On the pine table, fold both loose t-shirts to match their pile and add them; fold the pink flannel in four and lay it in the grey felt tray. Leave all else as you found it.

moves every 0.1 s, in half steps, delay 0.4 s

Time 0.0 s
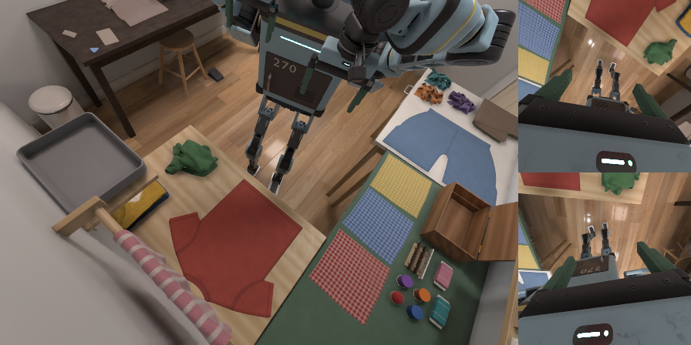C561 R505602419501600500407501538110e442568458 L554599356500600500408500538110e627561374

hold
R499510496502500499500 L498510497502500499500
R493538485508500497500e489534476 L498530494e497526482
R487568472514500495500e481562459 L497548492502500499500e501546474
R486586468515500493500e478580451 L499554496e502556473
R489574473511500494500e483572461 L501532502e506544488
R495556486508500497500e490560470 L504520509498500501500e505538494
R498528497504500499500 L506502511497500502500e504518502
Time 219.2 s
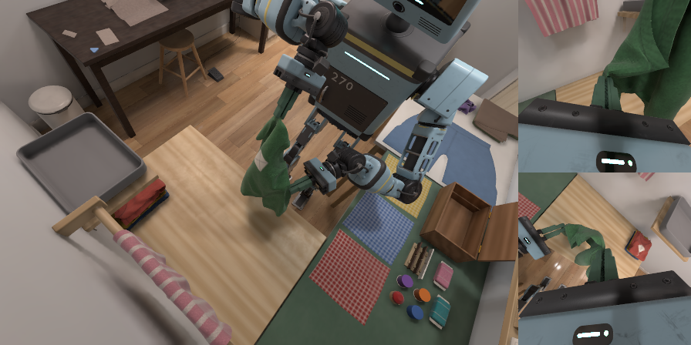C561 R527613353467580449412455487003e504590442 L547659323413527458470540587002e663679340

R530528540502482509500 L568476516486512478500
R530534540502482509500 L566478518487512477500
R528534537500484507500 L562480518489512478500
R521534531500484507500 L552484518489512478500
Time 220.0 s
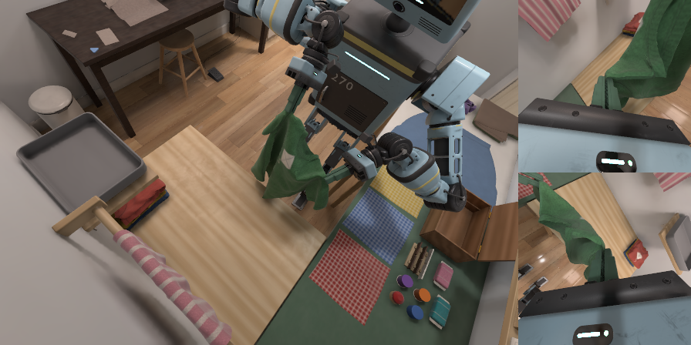C561 R538624368470576442424444466003e498594452 L574650330419548466502560580002e682660326

R496546518500480510500 L520498513486514475500
R496546518500480510500 L520496513486514475500
R496546518500482510500 L517496512486512475500
R495544516502484509500 L513498510486512478500
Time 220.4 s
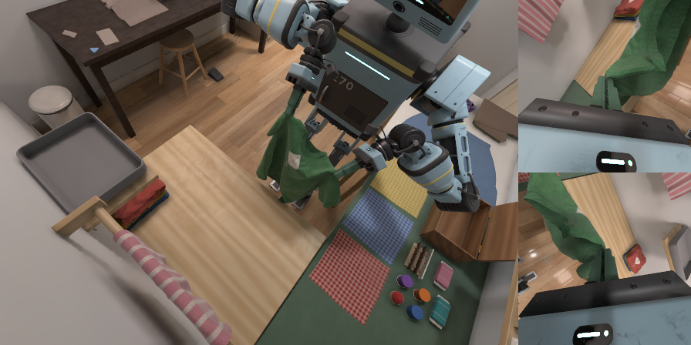C561 R539633373473574439434440456003e495599456 L580649333425558468520566572002e683652323

R494540515502484509500 L512500509487510480500
R494532512500486507500 L510500507489508483500
R497524510501490504500 L508498507493506488500
R499514506 L505498504497504492500
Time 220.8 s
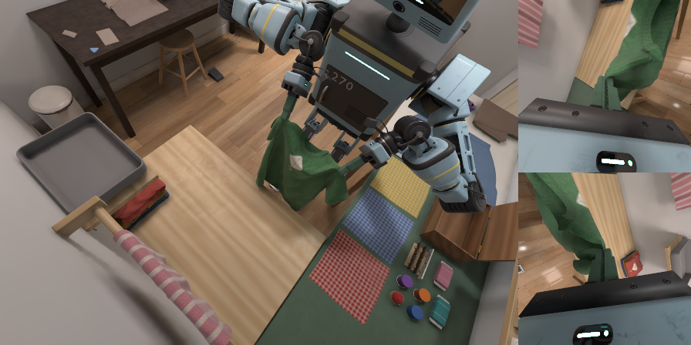C561 R538643376476573436445435447003e492605462 L584648336433567468539568562002e680647320

hold
hold
hold
hold
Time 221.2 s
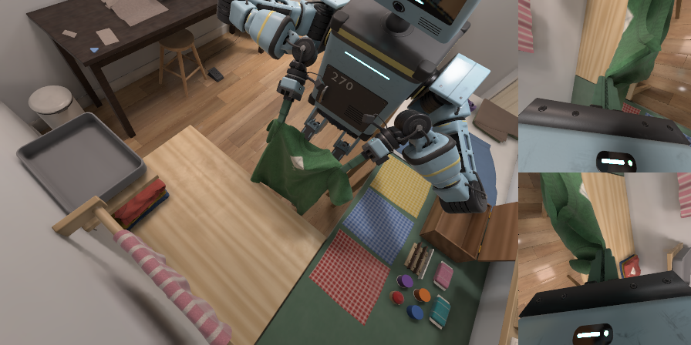C561 R537648378478572434452433443003e491609466 L585648337439572467548567557002e677644319

hold
hold
hold
hold
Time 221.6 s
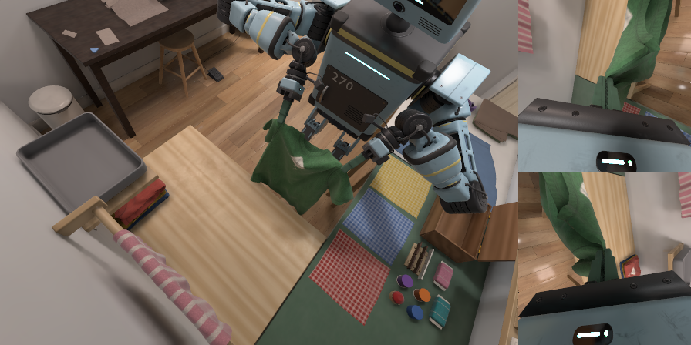C561 R537648378478572434451434443003e491609466 L585648337439572467548567557002e677644319

hold
hold
hold
hold
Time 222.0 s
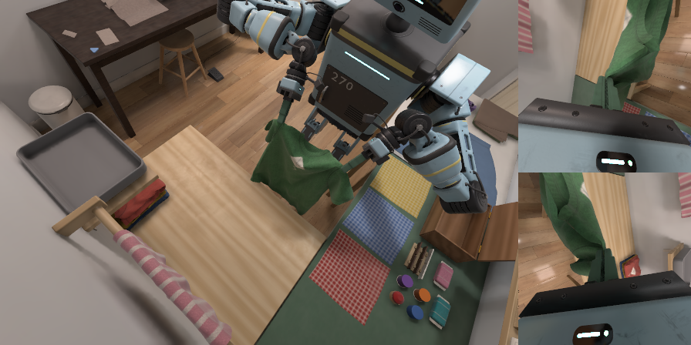C561 R537648378478572434451434443003e491609466 L585648337439572467548567557002e677644319

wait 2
R500498500
R498492501502498499500 L502494499503500498500
R498484504504498495500 L504484499508502497500
R498476507508498491500 L506476501511502494500
R496472508510498490500 L507472500512502493500
R496472508509498488500 L508470497511502492500
R496472508509498488500 L508472497511502492500
R498476507508500491500e502482509 L507478500511502494500
